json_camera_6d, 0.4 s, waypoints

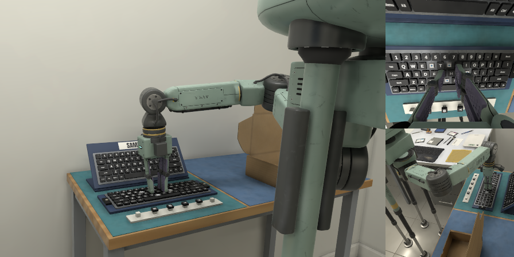R -104 163 933, 2 98 22, 86 -13 50, 24. Camera 352, 5 -98 -17
{"arm": {"position": [-0.104, 0.163, 0.933], "rotation": [-0.516, -0.176, 0.839, 0.857, -0.128, 0.500], "gripper": 0.024}}

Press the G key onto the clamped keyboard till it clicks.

{"arm": {"position": [-0.103, 0.163, 0.933], "rotation": [-0.516, -0.173, 0.839, 0.856, -0.134, 0.499], "gripper": 0.024}}
